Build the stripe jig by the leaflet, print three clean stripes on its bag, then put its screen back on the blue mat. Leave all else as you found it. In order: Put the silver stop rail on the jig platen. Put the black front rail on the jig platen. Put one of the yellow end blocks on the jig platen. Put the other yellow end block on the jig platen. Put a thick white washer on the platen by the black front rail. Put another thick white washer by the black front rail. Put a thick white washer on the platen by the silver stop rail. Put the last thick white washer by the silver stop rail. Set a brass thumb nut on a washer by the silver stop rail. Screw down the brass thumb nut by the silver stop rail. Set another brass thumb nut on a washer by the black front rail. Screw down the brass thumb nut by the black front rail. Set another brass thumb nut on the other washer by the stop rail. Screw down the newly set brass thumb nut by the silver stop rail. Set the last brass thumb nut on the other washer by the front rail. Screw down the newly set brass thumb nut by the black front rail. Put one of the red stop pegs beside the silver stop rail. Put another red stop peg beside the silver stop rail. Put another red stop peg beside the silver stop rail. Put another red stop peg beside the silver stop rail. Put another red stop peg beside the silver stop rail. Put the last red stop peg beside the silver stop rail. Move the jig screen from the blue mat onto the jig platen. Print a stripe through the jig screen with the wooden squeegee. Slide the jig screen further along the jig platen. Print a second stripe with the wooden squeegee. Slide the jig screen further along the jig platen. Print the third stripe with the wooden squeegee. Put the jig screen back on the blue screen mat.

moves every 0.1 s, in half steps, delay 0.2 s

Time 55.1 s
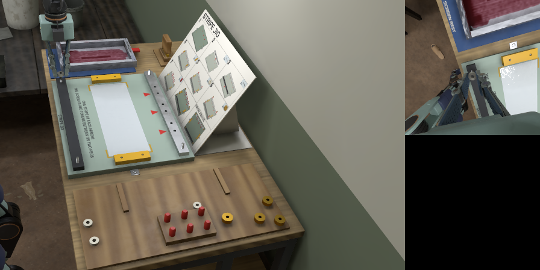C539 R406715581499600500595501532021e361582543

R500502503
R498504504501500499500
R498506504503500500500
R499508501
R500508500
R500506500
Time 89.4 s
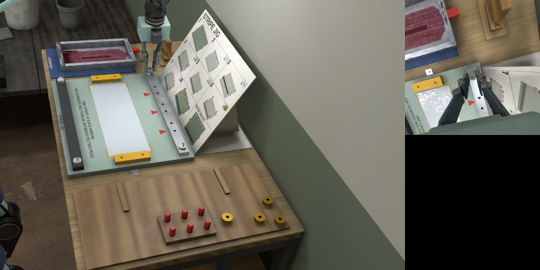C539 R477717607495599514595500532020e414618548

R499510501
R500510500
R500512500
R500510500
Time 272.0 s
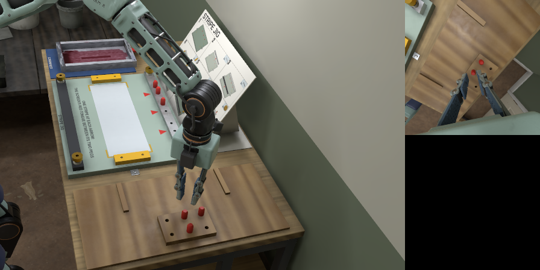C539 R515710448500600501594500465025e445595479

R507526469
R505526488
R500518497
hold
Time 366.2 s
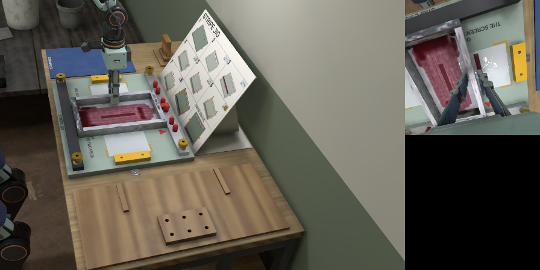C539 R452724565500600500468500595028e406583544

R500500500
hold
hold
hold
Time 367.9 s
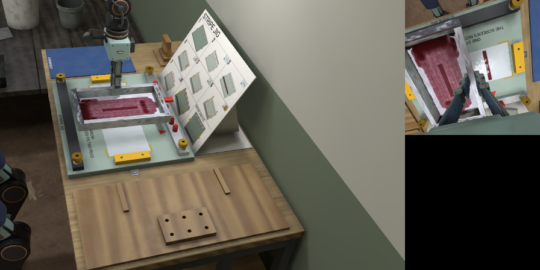C539 R455711556497600500468499595015e401577538

R517504450496500504500
R510514467
R504520483
R502516493
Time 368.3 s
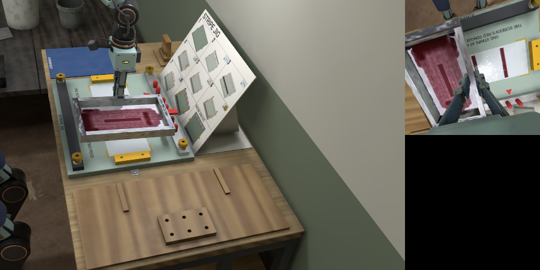C539 R459711543493600499468499595015e404577532

R500508500
R500502500497500500500
hold
hold
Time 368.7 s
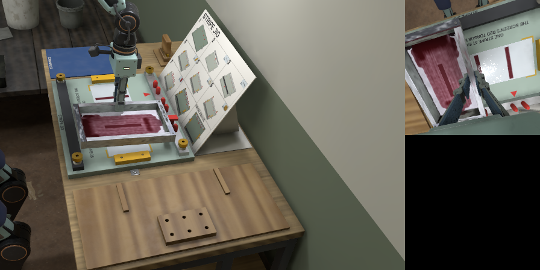C539 R460714541493600498468499595015e407579531

hold
R500498503499500499500
R501502504
R501506501
R501508501
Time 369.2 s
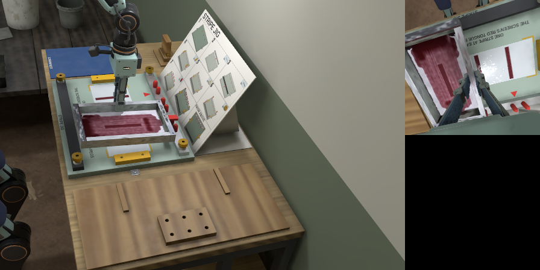C539 R460714542493600498468500595015e407579532

R500508500
R500508500
R500508500
R500508500
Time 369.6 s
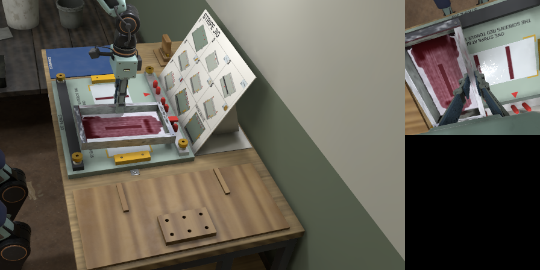C539 R460716542493600498468500595015e408580532

R500508500
R499508499
R500506500
R500508500
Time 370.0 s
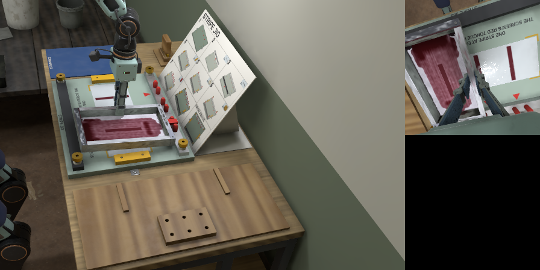C539 R460718542493600498468500595015e409582533

R500508500
R503506500
R503504500
R504504502499500499500
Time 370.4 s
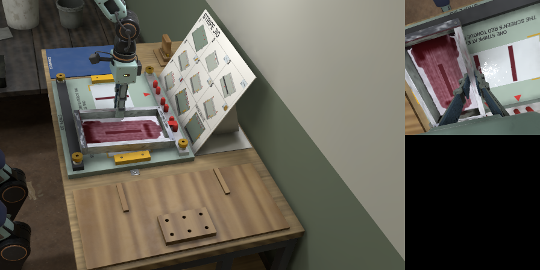C539 R460720542493600498468500595015e410583533

R504504502499500496500
R501504501500500494500
R500506500500500494500
R499506499500500494500
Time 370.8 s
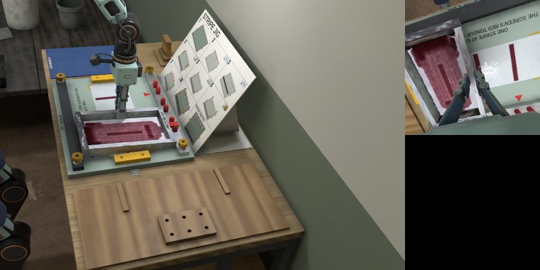C539 R461722542495600498468500595015e411583533

R499506499500500494500
R497506500502500496500
R499504501500500497500
R501502501
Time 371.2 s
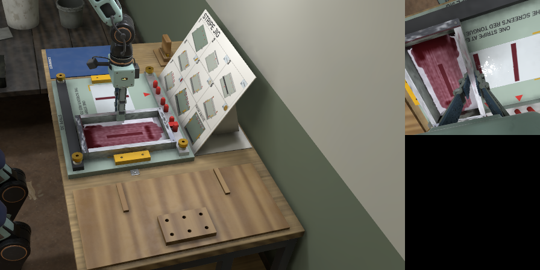C539 R460723542499600500468500595015e410583533

hold
R501500499
hold
hold
R500500500500500500513
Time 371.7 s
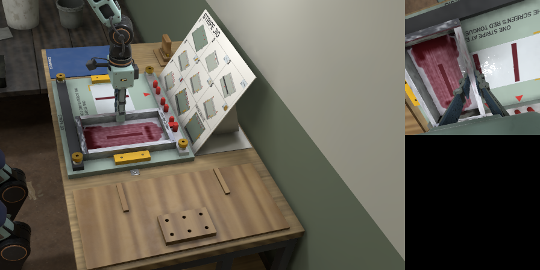C539 R460724542500600500468500595015e411583533

hold
R500502500
hold
R500498500
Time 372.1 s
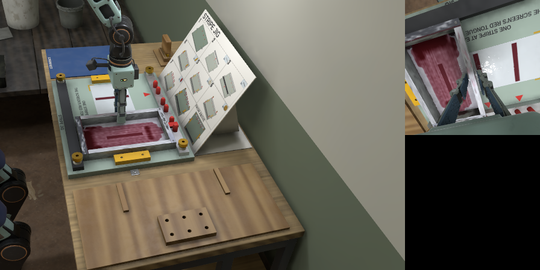C539 R460724542500600500468500595028e411583532

R500486500
R500474500
R501456504
R502442511501500499500
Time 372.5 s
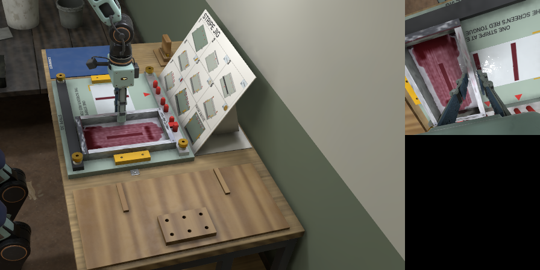C539 R461722542500600500468500595028e410582532

R507446529502500496500
R511462552502500493540
R520478579503500492540
R526486598503500489540
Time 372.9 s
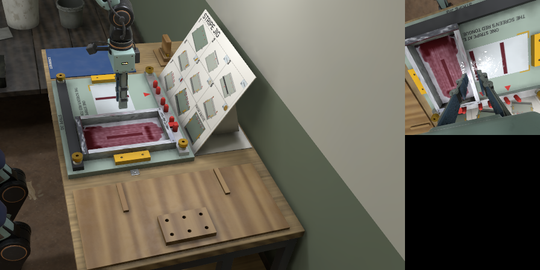C539 R462711547502600501468500595028e403577532

R529488611504500486540
R528490615505500485529
R528488618508500485500
R529488619508500485500
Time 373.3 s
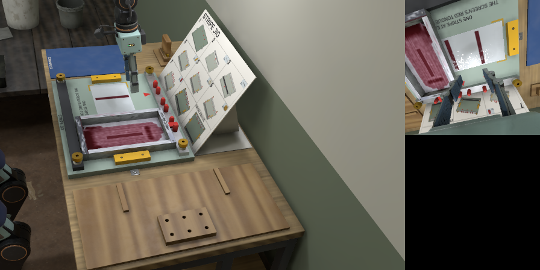C539 R467708568511599503468501595067e401578540

R529488616505500485500
R530488618505500485500
R529488616505500485500
R529488616507500483500
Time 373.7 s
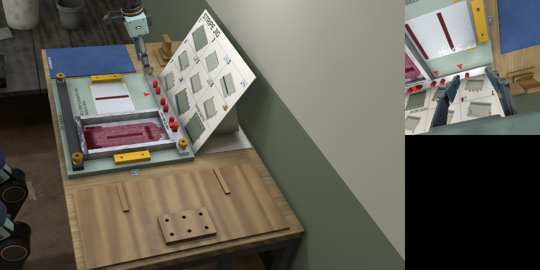C539 R473705594521597507468500595075e400582552

R528488618507498483500
R529488616507498483500
R529488616508500485500
R528488612506500486500
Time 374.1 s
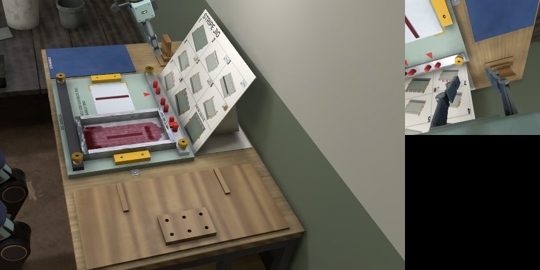C539 R479703620532594511468500595075e398589565

R523490595505500488500
R520496579505500488500
R515512553
R509526535503498495500
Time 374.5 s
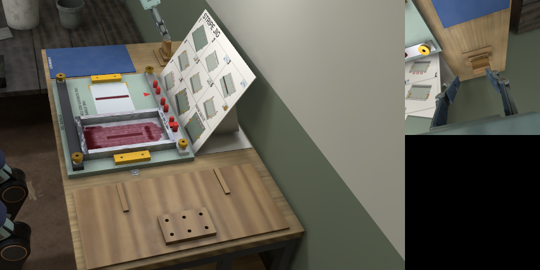C539 R485700642540590514468500595075e397601577

R505528517
R500522506
R500510500
R501504499
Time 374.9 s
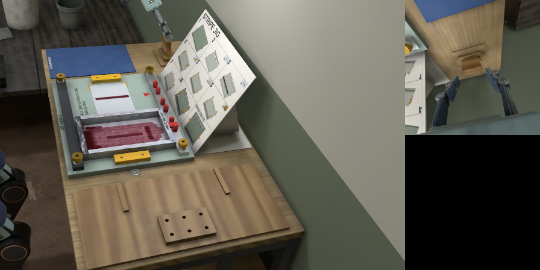C539 R486705649543589515467500595075e398609582

hold
hold
hold
R500506500
R500514500
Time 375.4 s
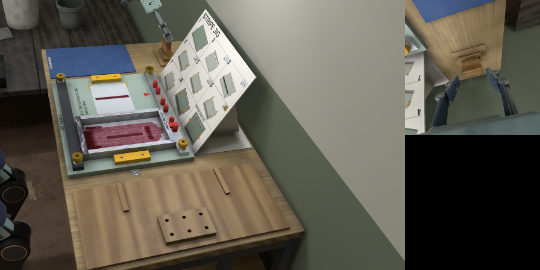C539 R486706649544589516467499595075e398609582

R501526501
R501536501
R501542501
R500544500
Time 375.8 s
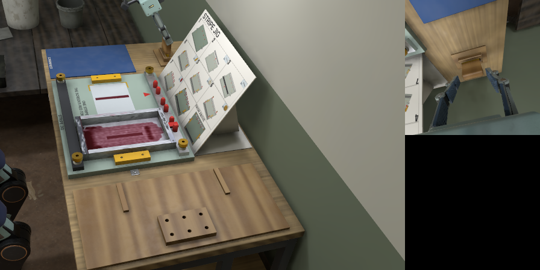C539 R487710649544589516467499595075e399611583

R497540500
R499532501
R500522500
R501514499
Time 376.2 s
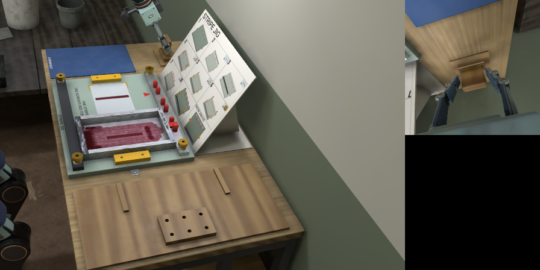C539 R486719649544589516467499595075e400616585

hold
R500504500
hold
R500500500500500500460
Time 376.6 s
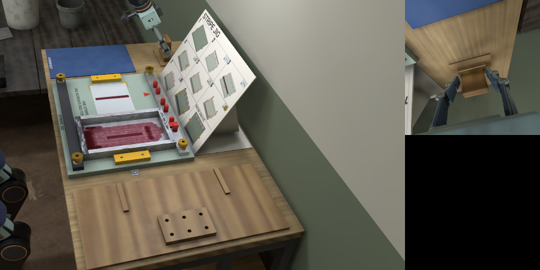C539 R487722649544589516467499595075e400618585

R500498500500500500460
R500500500500500500460
R500500500500500500460
R500500500500500500490
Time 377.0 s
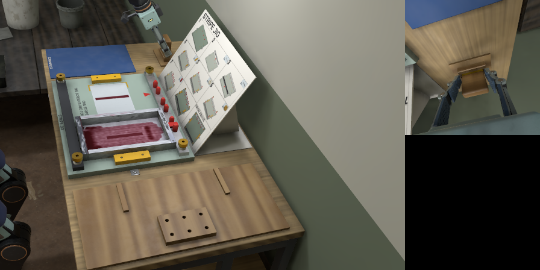C539 R487722649544589516467499595062e400618585

R500500500500500500490
R500500500500500500490
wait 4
R500486500
R499470499
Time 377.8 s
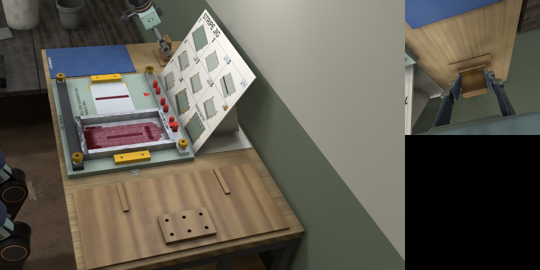C539 R487722649544589516467499595059e400618585

R497446494500504500500
R495434486500510500500
R489440467498524504500
R483458442498538507500
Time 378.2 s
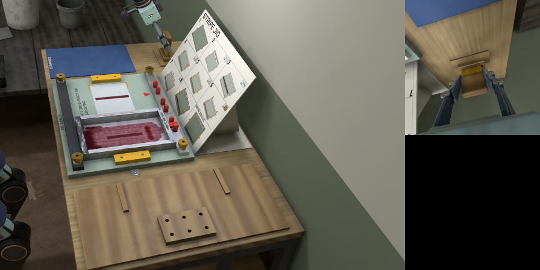C539 R486716648544588515468499595059e399614584

R475480415497556508500
R466492393498570510500
R462498383501578513500
R461500376502582514500
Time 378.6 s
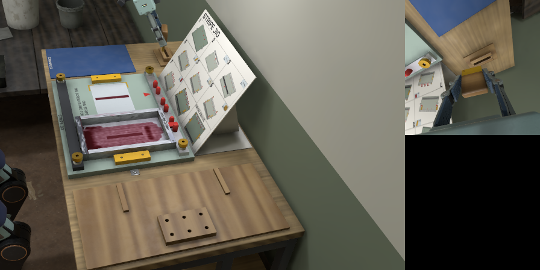C539 R484706639543590506490499599059e393605583

R460498375504584513500
R459498376505584512500
R460498377507582510500
R459500373509584510500
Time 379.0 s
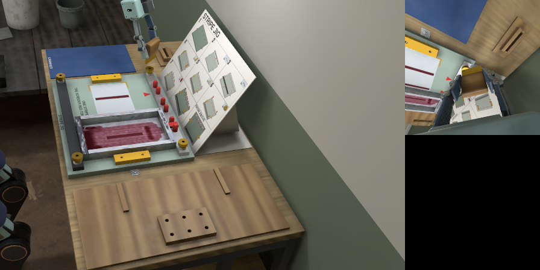C539 R474706610529594483553499585059e388599582

R459500376511582509500
R460498377511582506500
R460498377511582503500
R458498379513582502500
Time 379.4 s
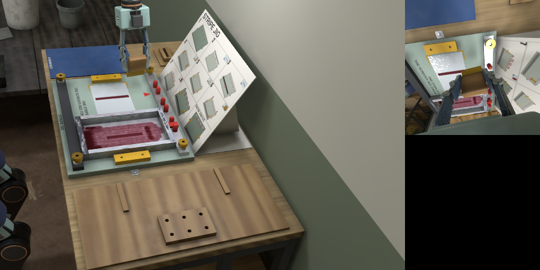C539 R465706584509597479593500538059e389592575

R460498383513580499500e502468460
R461498382511580498500e501468459
R460498380510580496500
R461498379509580495500
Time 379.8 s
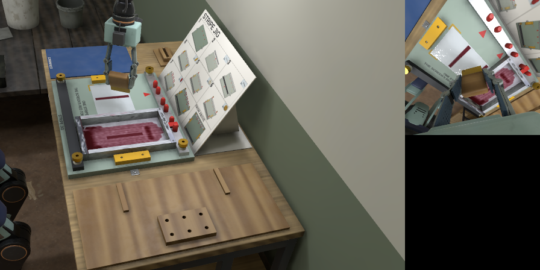C539 R457705557497599488597500476059e389583565

R462498383509578492500
R463500393506574492500
R470512409505562493500
R477528429502548493500
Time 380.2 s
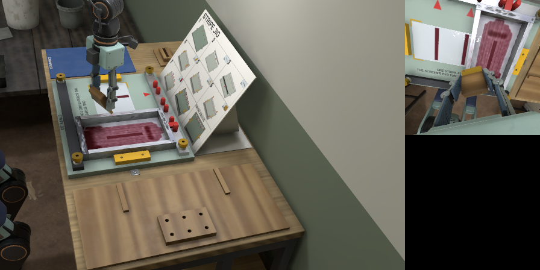C539 R449705531497600499566501424059e390576554

R487542455500528497500
R491550475499514499500
R496542490499506499500
R497530497
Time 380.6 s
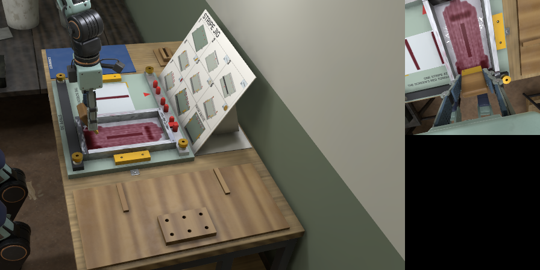C539 R443710516501600503534502406059e394576547

hold
hold
R500500500
hold
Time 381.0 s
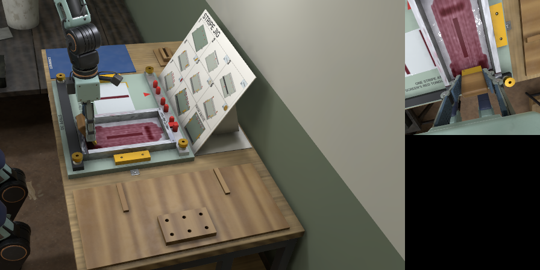C539 R443717514502600502531501405059e399579547

hold
hold
R501504507
R504510513501498501500
R502510509
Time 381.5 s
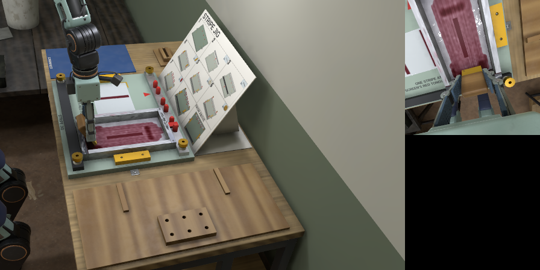C539 R443717514502600502531501405059e399579547

R501506501501500499500
R500504500
hold
hold
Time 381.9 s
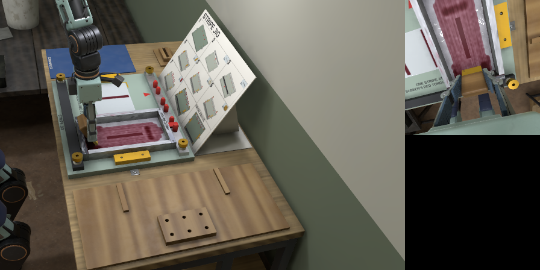C539 R443719516502600502532502405059e400580547

R503504500
R504504502
R510504502
R515506505
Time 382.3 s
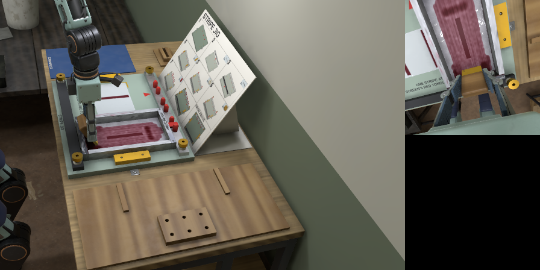C539 R443719516502600502531502405059e400580547

R519506507
R528506510
R532506512
R535504512
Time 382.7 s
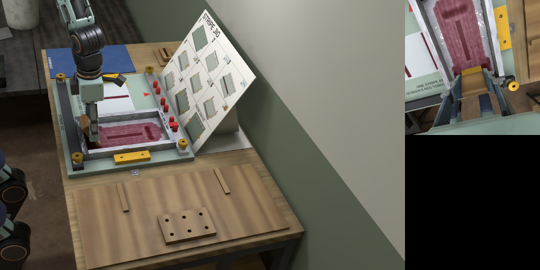C539 R445719516502600502531501405059e401581548

R536506513
R535506512
R536506513
R536506513
